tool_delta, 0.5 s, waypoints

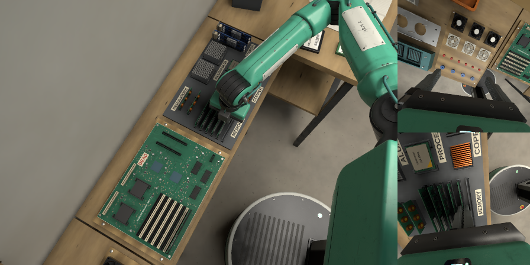R 88 969 408, 0 100 0, 88 0 -48, 2. L -171 757 -196, 0 100 0, 27 0 96, 110. Base. Camera 981, 0 94 35, 100 0 0

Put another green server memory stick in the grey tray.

R500500501500500500515 L500500500 B500500500
